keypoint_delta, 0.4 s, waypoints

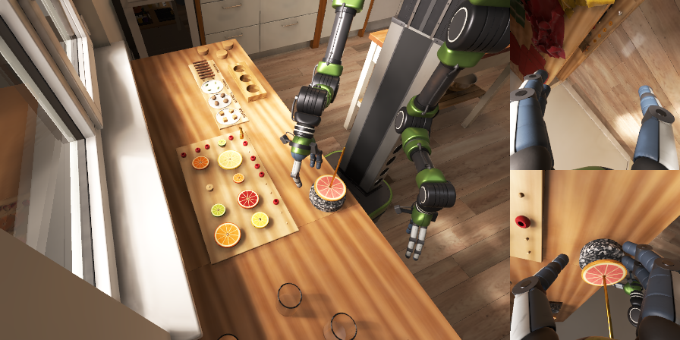R 166 720 543, 23 96 -17, 62 -1 78, 78, tips 0 -48 145, 12 47 147, -12 47 147. L 537 922 398, -8 89 -45, 39 45 80, 126, tips 0 75 145, 12 -74 147, -12 -74 147. Base. Camera 1640, 0 79 61, 100 0 0

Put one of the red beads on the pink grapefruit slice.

R408512544478509562455508484t500519500i500481500m500481500 L500500500 B500500500
